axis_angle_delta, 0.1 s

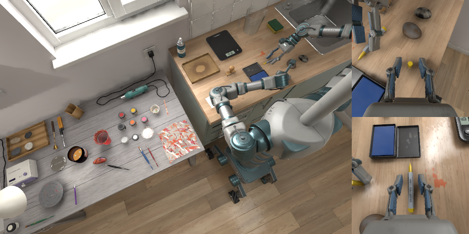R 444 -304 935, 2 67 -74, 100 -3 0, 38. L 313 -298 937, 32 -67 -67, -91 -42 -1, 43. Base. Camera -37 501 1973, 37 -9 -92, -44 -89 -9

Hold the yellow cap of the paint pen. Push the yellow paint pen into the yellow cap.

right position: 0.1 0.0 -0.4
left position: 0.0 0.0 0.0
